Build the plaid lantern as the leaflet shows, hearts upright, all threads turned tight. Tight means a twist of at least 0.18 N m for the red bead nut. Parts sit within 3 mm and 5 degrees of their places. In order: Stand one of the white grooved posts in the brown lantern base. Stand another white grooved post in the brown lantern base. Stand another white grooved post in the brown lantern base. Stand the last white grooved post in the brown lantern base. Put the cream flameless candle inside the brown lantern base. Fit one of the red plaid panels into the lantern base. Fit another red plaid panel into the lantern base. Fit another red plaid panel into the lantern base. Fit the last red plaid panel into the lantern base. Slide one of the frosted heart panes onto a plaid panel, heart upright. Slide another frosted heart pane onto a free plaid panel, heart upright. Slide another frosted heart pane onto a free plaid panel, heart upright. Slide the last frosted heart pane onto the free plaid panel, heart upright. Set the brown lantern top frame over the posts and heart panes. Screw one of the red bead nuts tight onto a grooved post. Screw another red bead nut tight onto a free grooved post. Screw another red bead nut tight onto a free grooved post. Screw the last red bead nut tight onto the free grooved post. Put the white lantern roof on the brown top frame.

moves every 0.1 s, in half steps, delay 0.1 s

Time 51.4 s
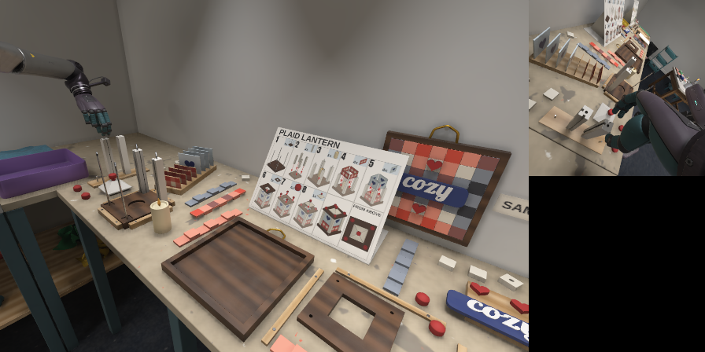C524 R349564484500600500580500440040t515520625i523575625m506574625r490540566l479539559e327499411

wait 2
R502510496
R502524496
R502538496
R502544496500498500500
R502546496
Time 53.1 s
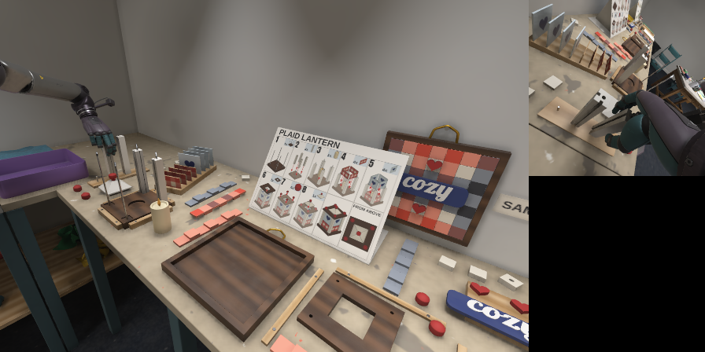C524 R350584484500600500581500441040t515520625i523575625m506574625r490540566l479539559e327510413

hold
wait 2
Rt500506499i500496500m500495500
hold
Rt500506500i500496500m500495500
Ri500496500m500495500
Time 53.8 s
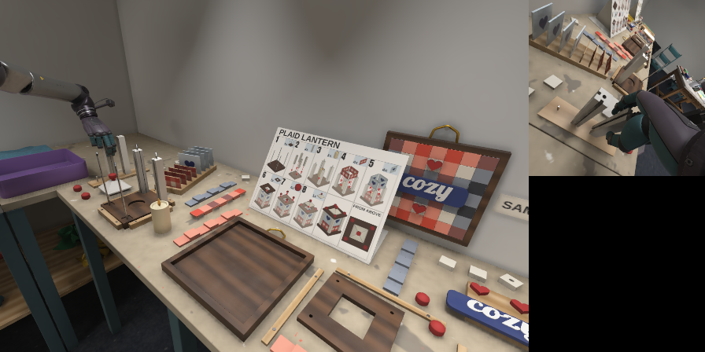C524 R349585484500600500581500441031t515524624i523571625m506570625r490540566l479539559e327510413

Rt500503500i500496500m500495500
Rt500504500i500496500m500495500
Rt500505500i500496500m500495500
Rt499500500i500496500m500499500
Ri500496500
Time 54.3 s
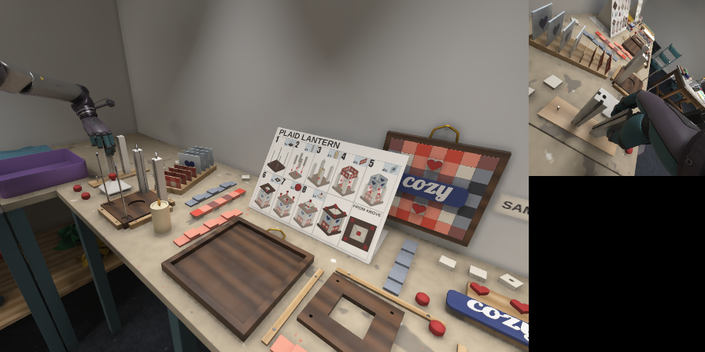C524 R349585484500600500581500441022t516528625i523565625m506564626r490540566l479539559e327510413

Rt500506499i500499500m500497499
Rt501514497i500497499m500493498r500500498l500500498
Rt502521494i499494498m500491496r500500497
Ri499492498m499490496r500500497l501500497
R499490496t502520494i499491498m499489496r500500497
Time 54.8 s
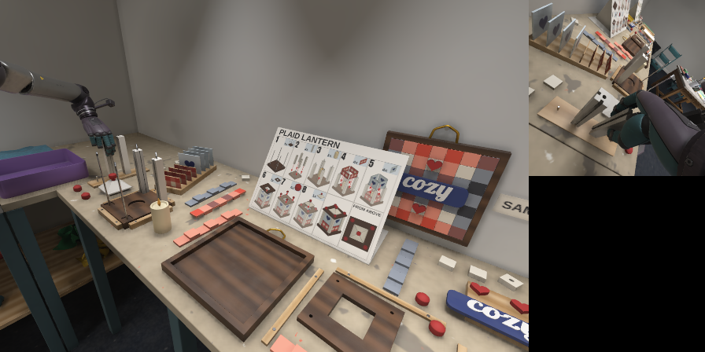C524 R349585484500600500581500441019t516530625i524565625m507564626r490540564l479539558e327510413

R499480496i499491497r500500497l501500498
R501464497r500500497l500500498
R502452496r500500497l500500498
R502450496
R501458494r500501497l500501498
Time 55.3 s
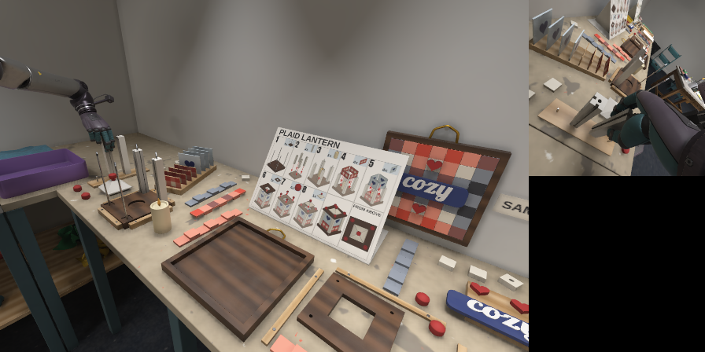C524 R350578484500600500581500441019t516530625i524564625m506563626r491540559l479540554e327506412

R499470496
R499482496
Rr499501499l500501498
R501494497
hold
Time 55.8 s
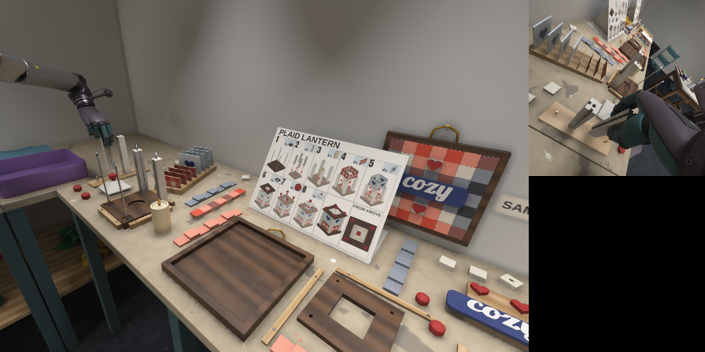C524 R349575484500600500581500441019t516530625i524564625m506563626r490541557l478541552e326503412

Rr500502499
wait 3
R511472473
R524444449
R537412421500498500500
R543398405
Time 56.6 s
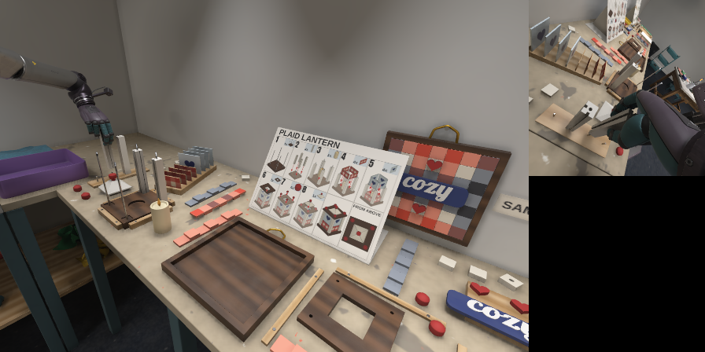C524 R352570480500600500581500441019t516530625i524564625m506563626r490543556l478541551e322492407

R548392397
R551392395498500501500
R553396391e486388421
R554402386
R557412379497500499500
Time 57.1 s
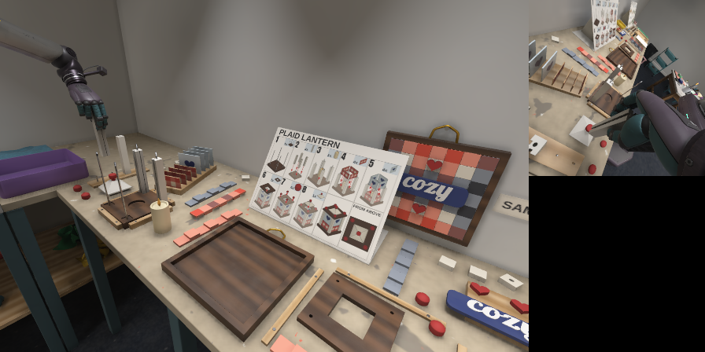C524 R361551463499600500581501441019t516530625i524564625m506563626r490543556l478541551e318470395

R561422374
R563434370496500501500
R563444370
R551464392
R537482421
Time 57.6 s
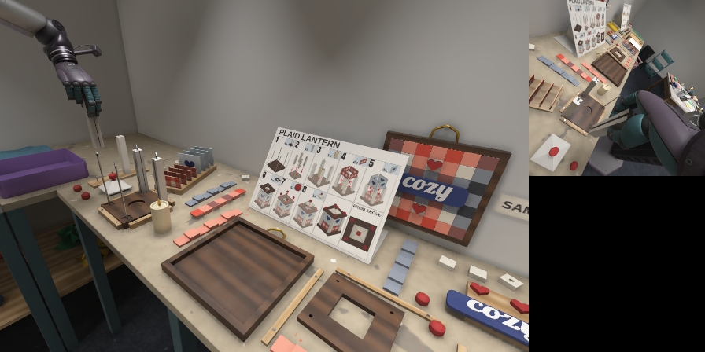C524 R373536438499600499581500442019t516530625i524564625m506563626r490543556l478541551e320450376

R522494452
R511500473
R507500486
hold
R503498493
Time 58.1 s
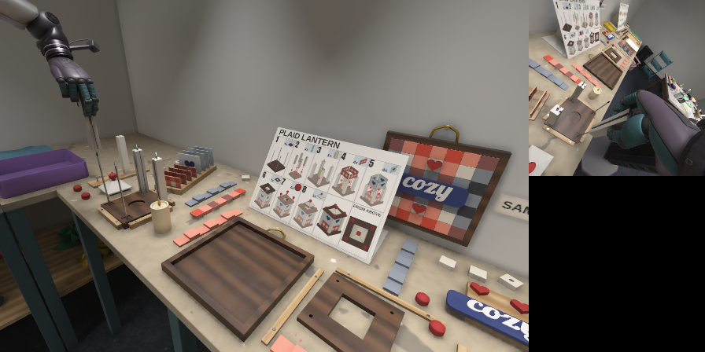C524 R378534427499600498581500441019t516530625i524564625m506563626r490543556l478541551e322445369

hold
hold
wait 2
R501500497
R502502496
R502504496
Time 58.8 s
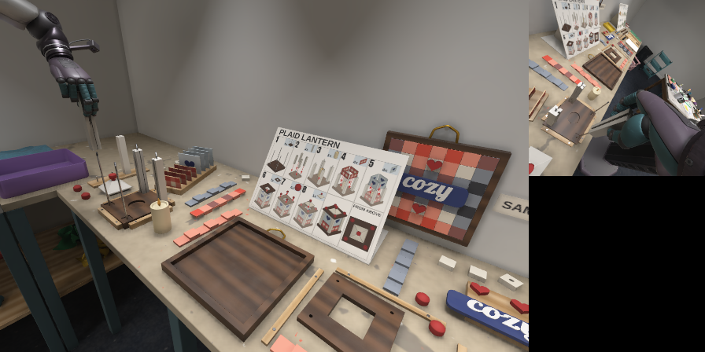C524 R378534427499600498581500441019t516530625i524564625m506563626r490543556l478541551e323445368

R502506496
R501506497
R501506497
R501508497
R501508497
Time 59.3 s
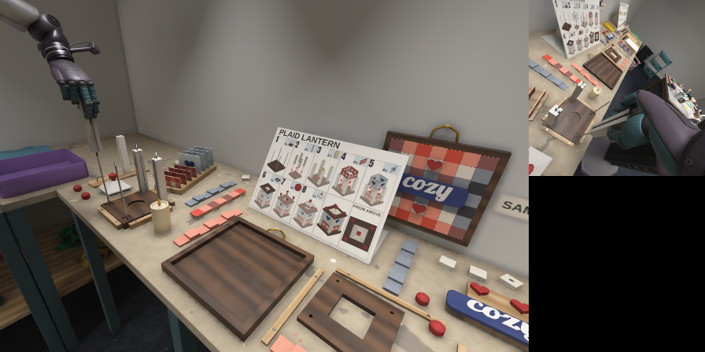C524 R378535427499600498581500441019t516530625i524564625m506563626r490543556l478541551e322445369

R501508497
R501506497
R501504497
hold
hold
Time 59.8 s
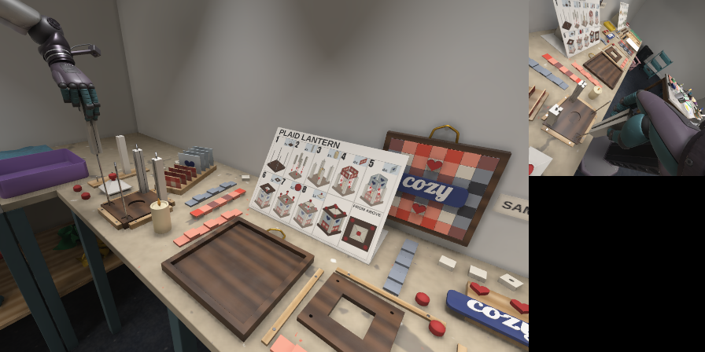C524 R378537427499600498581500441019t516530625i524564625m506563626r490543556l478541551e322446370

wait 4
R501514497
R501532497500498500500
R499554496
R499570496
R499584496m500489495
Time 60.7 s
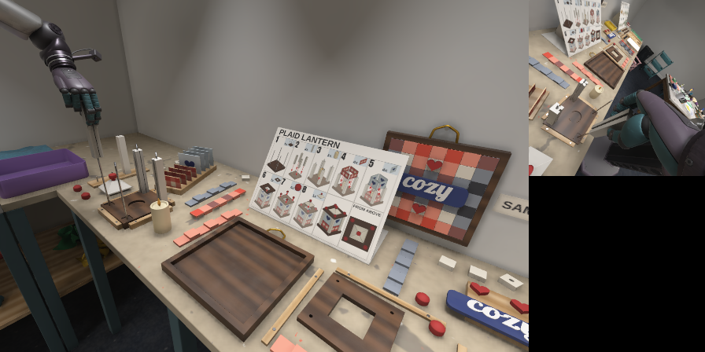C524 R378541427499600498581500442019t516530625i524564625m506563626r490543556l478541551e321447372

R501594497
R501602497
R501608497
R501610497
R501608497
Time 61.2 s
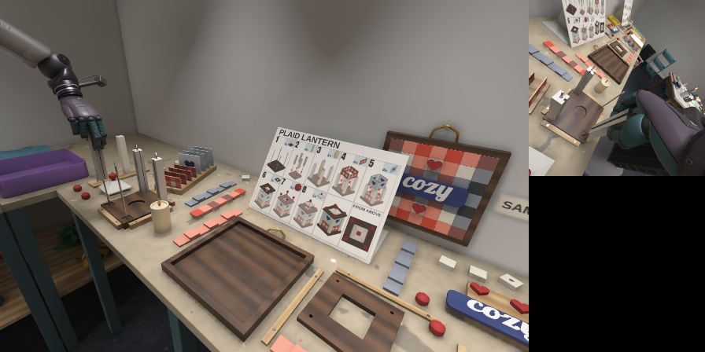C524 R378560427499600497582499442019t516530625i524564625m507563625r490543556l478541551e318455381

R501594497
R501574497
R498550497
R493532497
R493518497
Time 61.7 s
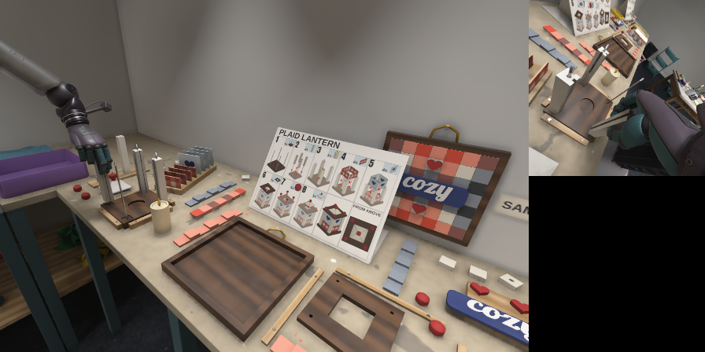C524 R378579427499600497581499442019t516530625i524564625m507563625r490543556l478541551e317466390

R496510498
R499506498
R502504499
R504502499
hold
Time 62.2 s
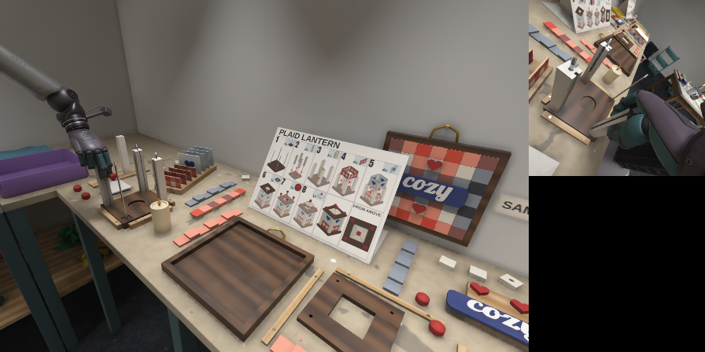C524 R378582427499600498582500442019t516530625i524564625m507563626r490543556l478541551e316467392

R506500498
hold
R508500497
R508500497t503519494
R509500499
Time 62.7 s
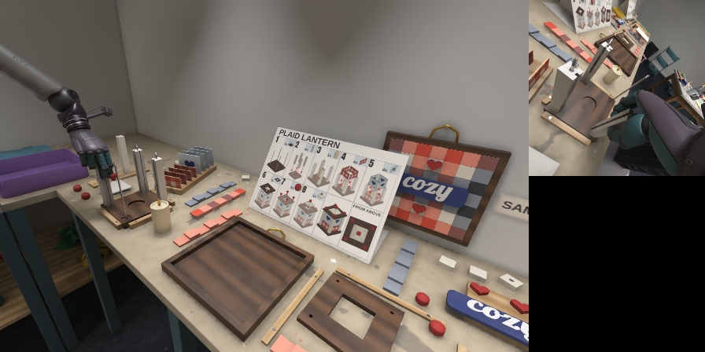C524 R378582427499600498582500442019t515530625i524564625m507563625r490543556l478541551e317468392

R509500499
hold
R503502498
R499504496
R495504496
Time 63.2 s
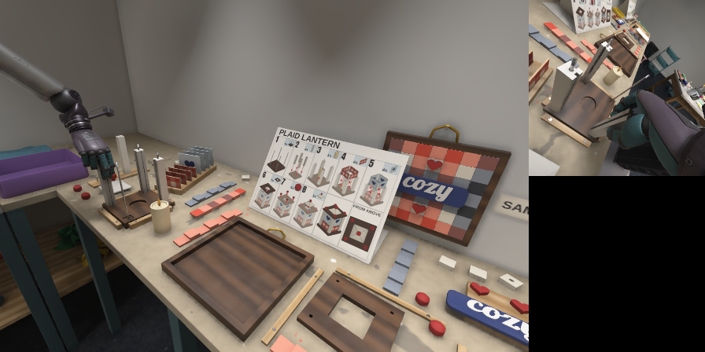C524 R379582427499600498582500442019t516530625i524564625m507563625r490543556l478541551e317468392

R495504496
R493502497
hold
hold
hold
hold
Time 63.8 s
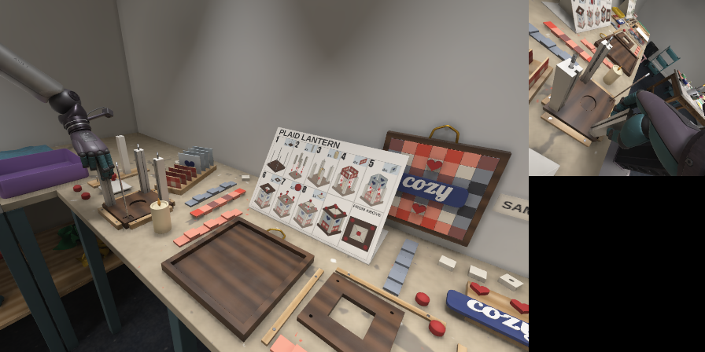C524 R379583427499600498582500442019t517530625i524564625m507563625r490543556l478541551e317468392

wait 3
Rt500510497i499496499m499494498
Rt500499500i500499500m500499500
Rt500498500i500502500m500502500
Rt500496500i500504500m500504500
Rt499490500i500510500m500511499r500499502l500499501
Ri500510500m500511499r500497503l500498505
Rt499494500i500504500m499506500r500499505
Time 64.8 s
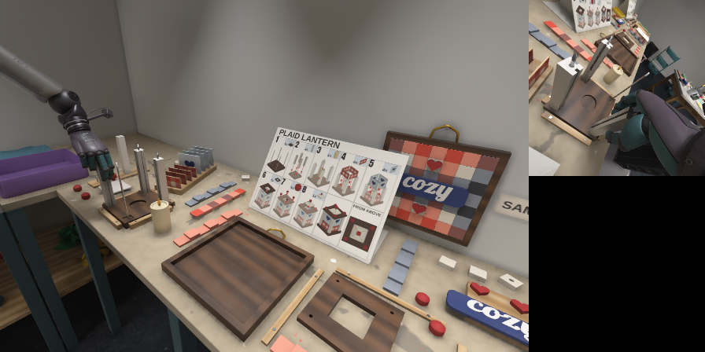C524 R378583427499600498582500442034t516522625i524572625m507571625r490542557l478541551e316468392

Rt499499500r500499503
Rr500500502l501500502
Rm500499500r500500502l501500502
R501490497r500500502
R501476497r500500502l500500502
R501458497r500500502l500500502
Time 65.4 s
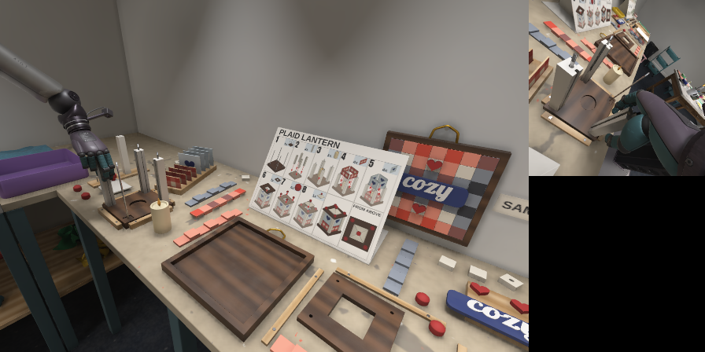C524 R378582427499600498582500442040t515520625i524574625m506574625r490541562l479539557e317468392

R499438496r500500502
R499422496r500500502
R499410496
R501410497r500499501
R501422497
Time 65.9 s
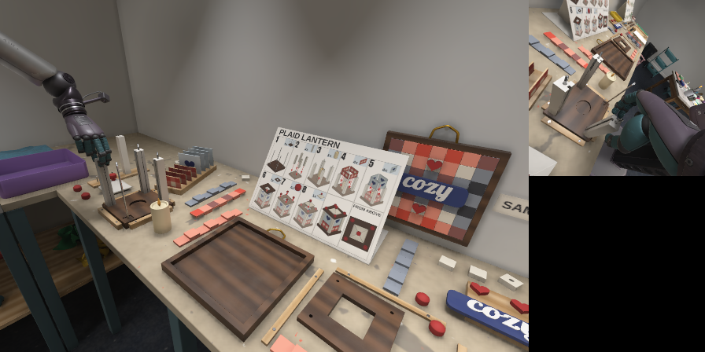C524 R378569427499600498582500442040t515520625i524574625m506574625r490541565l478539559e317461386

R501444497l500500501
hold
R501486497
hold
hold
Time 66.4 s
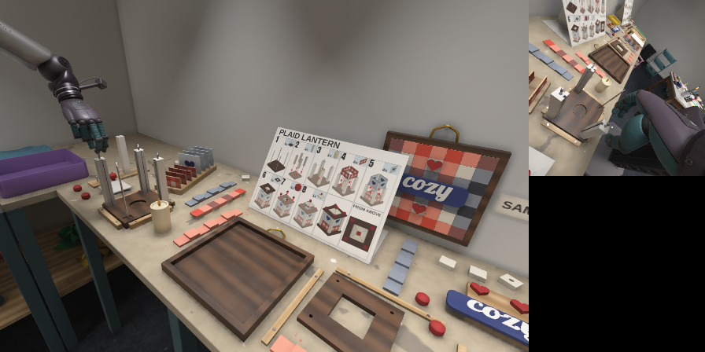C524 R378560427499600498582500442040t515520625i524574625m506574625r490540566l478539560e318455381

hold
R495476518501486502500
R489458541501472502500
R476462580503448501500
R467482607502428499500
R460504629502414499500
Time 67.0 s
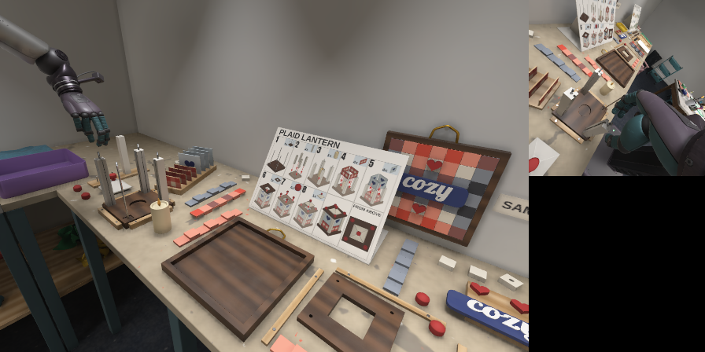C524 R377555432498600498588500453040t515520625i524574625m506574625r490540566l478539560e319453379

R457516638502408499500
R458522640502408499500
R459524642504408499500
R459524642504408499500
R459522642506406501500
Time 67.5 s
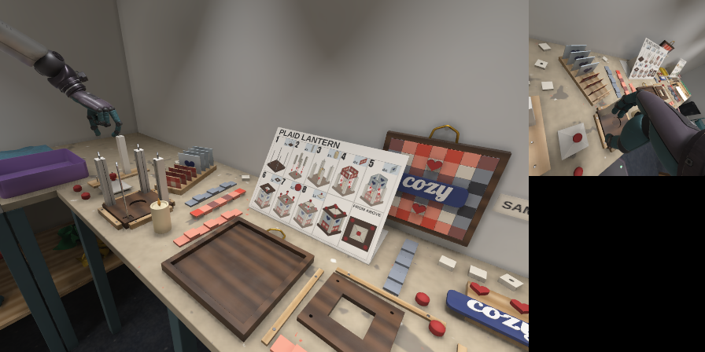C524 R369558460500600498599500512040t515520625i524574625m506574625r490540566l478539560e319457384

R459522642504406502500
R460522636504408502500
R469518613503424501500
R476512585503444501500
R486506552503464501500
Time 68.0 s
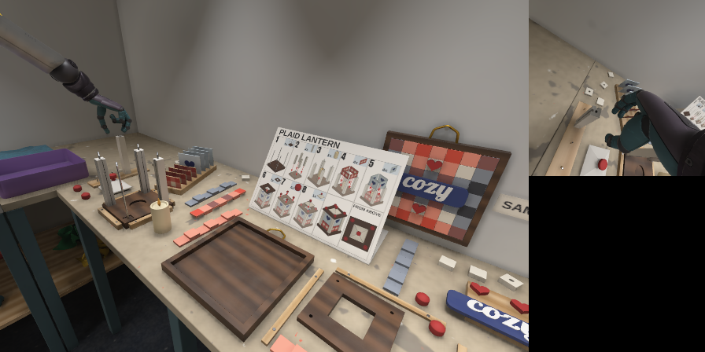C524 R360563488500600499573501569040t515520625i524574625m506574625r490540566l478539560e329462394

R491502530503478501500
hold
R496500505
R498500501501498502500
hold
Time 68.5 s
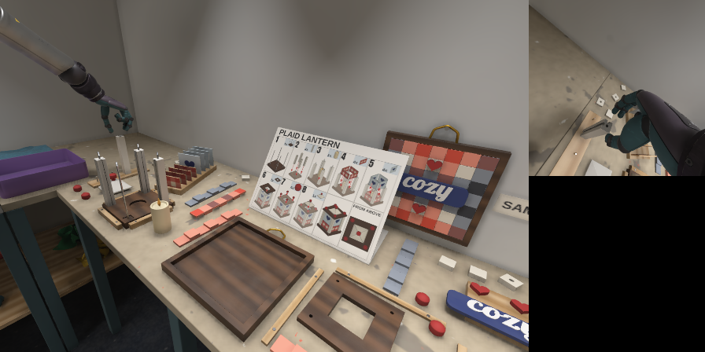C524 R358564496500600500560500580040t515520625i524574625m506574625r490540566l478539560e334464397

hold
hold
hold
R501510497
R501522497
R501538497
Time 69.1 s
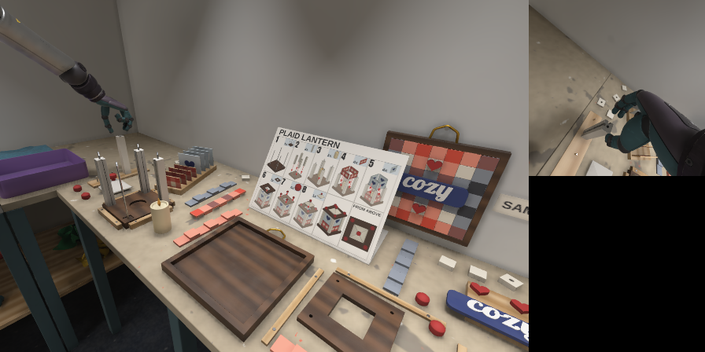C524 R358564496500600500560500580040t515520625i524574625m506574625r490540566l478539560e335465397

R499544498
R499548498
R499548498
R501548497
R501548497
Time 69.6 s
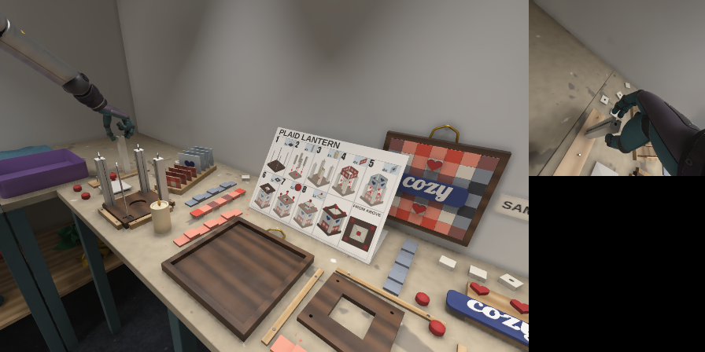C524 R358573496500600500560500580040t515520625i524574625m506574625r490540566l478539560e333470400

R501546497
R501544497
R499534498
R501526497
R499514498
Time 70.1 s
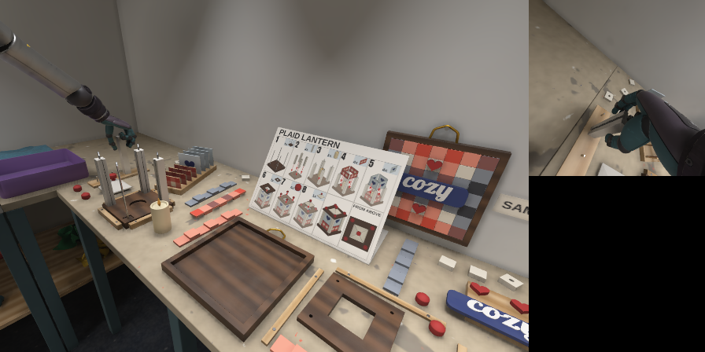C524 R358583496500600500560500580040t515520625i524574625m506574625r490540566l478539560e331475403

hold
hold
hold
hold
Rt500506500i500495500m500495500
hold
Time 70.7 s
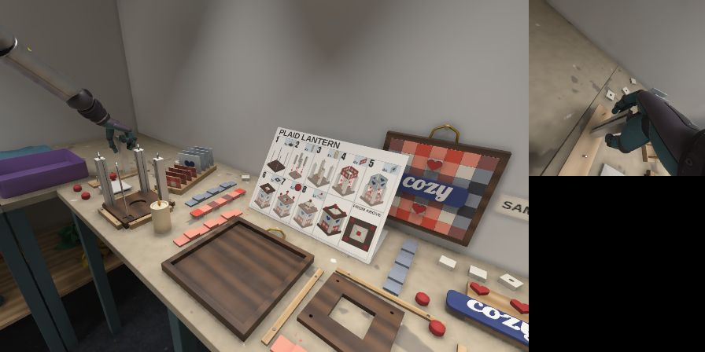C524 R358585496500600500560500580039t515520625i524574625m506574625r490540566l478539560e331477404

Rt500506500i500495500m500495500
Rt500505500i500495500m500495500
Rt500505500i500495500m500495500
Rt499505500i500495500m500495500
Rt499503500i500495500m500494500
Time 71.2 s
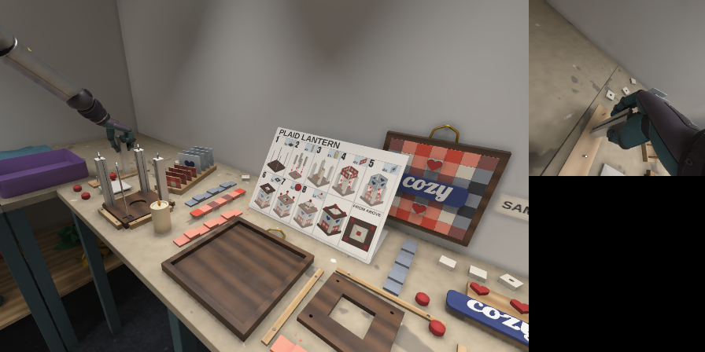C524 R358585496500600500560500580022t515528625i524566625m506566626r490540566l478539560e331477404

Rt500504499i499498500m500498499
Rt501512496i499496498m500496497r500501498l501500498
Rt502520493i499494497m499493496r500500497
R501494497t502520493i499492497m499491496r500500497l501500497
R501484497t502518494i499491498r500500497
